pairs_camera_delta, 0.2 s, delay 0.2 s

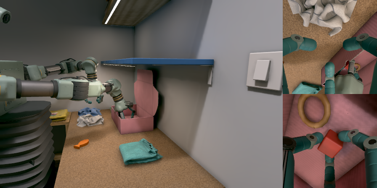R -79 167 1086, 35 88 31, -88 43 -21, 31, tips 0 -21 145, 22 12 146, -21 12 146. L -285 55 1106, 10 98 19, 13 -20 97, 47, tips 0 31 133, 27 -16 133, -27 -16 133. Base. Camera 385, 1 -99 -17

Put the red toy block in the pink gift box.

R: position x=+0 y=+5 z=+0 grip=-16 thumb thumb_x=+0 thumb_y=+1 thumb_z=-1 index index_x=-14 index_y=-2 index_z=-5 middle middle_x=+14 middle_y=-1 middle_z=-5 | L: position x=+0 y=+0 z=+0 grip=+1 thumb thumb_x=+0 thumb_y=-1 thumb_z=+0 index index_x=-1 index_y=+0 index_z=+0 middle middle_x=+0 middle_y=+1 middle_z=+0 | base forward=+0 left=+0 turn_left=+0.0
